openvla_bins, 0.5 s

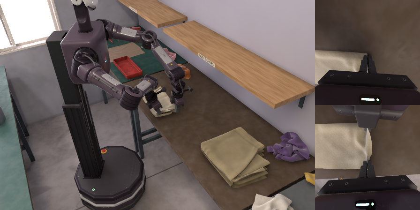R 10 46 1848, 32 64 69, 46 53 -71, 2. L 123 34 1898, 1 76 65, 31 62 -72, 3. Base. Camera 1176, -7 -80 -59

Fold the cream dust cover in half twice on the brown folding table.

128 128 128 128 128 128 0 128 127 128 120 129 126 0 128 128 128
